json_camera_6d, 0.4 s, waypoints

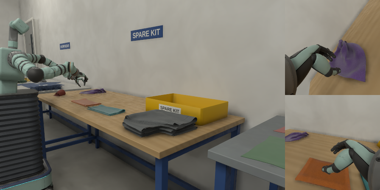R -502 -112 1683, -27 66 70, 86 -16 49, 55, tips 12 5 104, 18 73 105, 3 74 105. L -668 -107 2298, 34 91 25, -89 40 -22, 34, tips 12 -16 104, 20 -63 106, 3 -63 105. Base. Camera 349, 0 -99 -16
{"right": {"position": [-0.502, -0.112, 1.683], "rotation": [-0.436, -0.732, 0.524, 0.857, -0.161, 0.489], "gripper": 0.055, "thumb": [0.012, 0.005, 0.104], "index": [0.018, 0.073, 0.105], "middle": [0.003, 0.074, 0.105]}, "left": {"position": [-0.668, -0.107, 2.298], "rotation": [0.296, 0.145, -0.944, -0.892, 0.397, -0.218], "gripper": 0.034, "thumb": [0.012, -0.016, 0.104], "index": [0.020, -0.063, 0.106], "middle": [0.003, -0.063, 0.105]}, "base": [0.000, 0.000, 0.000]}

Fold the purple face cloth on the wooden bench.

{"right": {"position": [-0.500, -0.111, 1.683], "rotation": [-0.435, -0.733, 0.523, 0.857, -0.161, 0.489], "gripper": 0.056, "thumb": [0.012, 0.006, 0.104], "index": [0.018, 0.073, 0.105], "middle": [0.004, 0.073, 0.105]}, "left": {"position": [-0.679, -0.077, 2.312], "rotation": [0.185, 0.156, -0.970, -0.858, 0.508, -0.082], "gripper": 0.037, "thumb": [0.013, -0.015, 0.104], "index": [0.019, -0.065, 0.105], "middle": [0.003, -0.065, 0.105]}, "base": [0.000, 0.000, 0.000]}
